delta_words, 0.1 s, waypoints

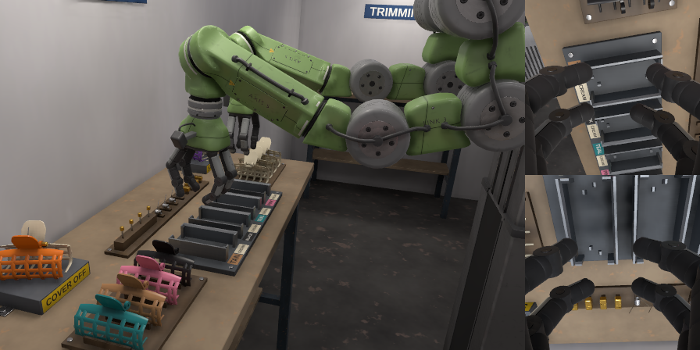R -37 322 1061, 0 100 0, -28 0 -96, 42, tips 18 -34 146, 18 24 144, -18 24 144, -18 -24 144. L -102 316 741, -5 100 2, -90 -6 43, 41, tips 18 33 146, 18 -23 144, -18 -23 144, -18 23 144. Base. Camera 1333, 2 35 94, 100 -4 0

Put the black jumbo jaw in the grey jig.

R right 0 open 23t500494501i500516503m500516503r500484503 L left 19 up 2 away 5 ccw 10 tipleft 1 open 24t500507501i500482503m500482503r500518503 B500500500
